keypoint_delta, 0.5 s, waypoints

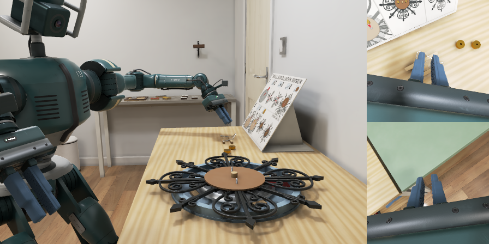R -204 203 401, 58 77 -28, -44 0 -90, 15. L 176 261 1256, 49 76 -42, -65 0 -76, 14. Base. Camera 1148, -1 20 98, 100 3 0

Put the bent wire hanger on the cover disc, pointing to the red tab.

R500500500 L506517537496499497497499496 B500500500
